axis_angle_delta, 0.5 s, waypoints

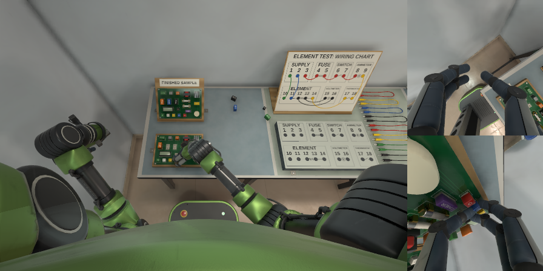R 369 128 -4, -11 63 -77, -88 30 37, 0, tips 0 -8 142, 12 13 147, -12 -3 141. L 362 401 202, 14 40 -91, 74 -65 -17, 19, tips 0 19 145, 12 -18 147, -12 -18 147. Base. Head 0 65. Camera 91 0 851, 42 0 -91, 0 -100 0

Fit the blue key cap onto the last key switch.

right position: 0.0 0.0 0.0; rotation: -0.99 0.12 -0.01 0.6; thumb: 0.0 -0.1 0.0; index: 0.0 0.1 0.0; middle: 0.0 0.1 0.0
left position: 0.0 0.0 0.0; rotation: -0.38 0.80 -0.46 0.9; gripper: 1.9; thumb: 0.0 0.0 0.0; index: 0.0 0.0 0.0; middle: 0.0 0.0 0.0
base: 0.0 0.0 0.0
